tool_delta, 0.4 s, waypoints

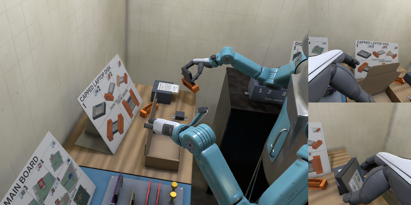R 237 768 1289, -53 78 -34, -54 0 84, 63, tips 20 7 125, 22 85 125, 4 85 125. L 87 647 745, 14 63 76, 98 1 -18, 96, tips 15 12 123, 21 -106 124, 4 -106 125. Base. Camera 939, 4 59 80, 100 -7 0

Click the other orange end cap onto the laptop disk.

R527473515515459473485t502540492i499473496m500486498 L500500500 B500500500
